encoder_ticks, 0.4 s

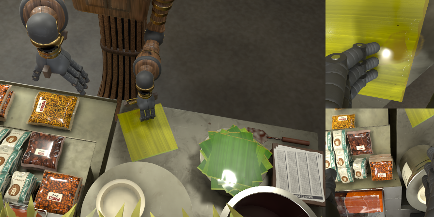R joints 113 -19 3 8 -115 -69, 674 -12 1484, 0 0 -100, 0 100 0, 126, tips 0 -75 145, 23 74 147, 0 74 147, -23 74 147. L joints 1 -6 113 -10 -106 22, 467 225 966, 15 6 -99, -89 -44 -16, 89, tips 0 98 131, 23 -9 146, 0 -9 146, -23 -8 146. Torso joints 926. Camera 1224 320 2410, -49 -1 -87, -15 99 7
3334,1835,2087,2139,738,1260,126,0,-75,145,23,74,147,0,74,147,-23,74,147,2062,1979,3339,1933,844,2303,89,0,98,131,23,-9,146,0,-9,146,-23,-8,146,926

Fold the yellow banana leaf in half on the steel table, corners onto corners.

3318,1835,2118,2134,722,1262,126,0,-75,145,23,74,147,0,74,147,-23,74,147,1955,2009,3427,1978,944,2147,90,0,99,130,23,-10,146,0,-10,146,-23,-10,146,926
